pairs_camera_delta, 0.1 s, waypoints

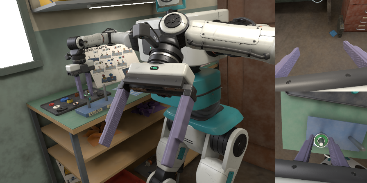R -257 17 1125, 13 94 32, 72 -31 62, 41. L -7 101 396, -33 89 -31, -80 -9 60, 128. Base. Camera 429, -14 -94 -31

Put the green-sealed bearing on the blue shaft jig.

R: position x=+1 y=+10 z=+3 rotation rx=-0.1 ry=+0.0 rz=-0.2 grip=-5 | L: position x=+1 y=+0 z=-1 rotation rx=+0.1 ry=+0.0 rz=+0.3
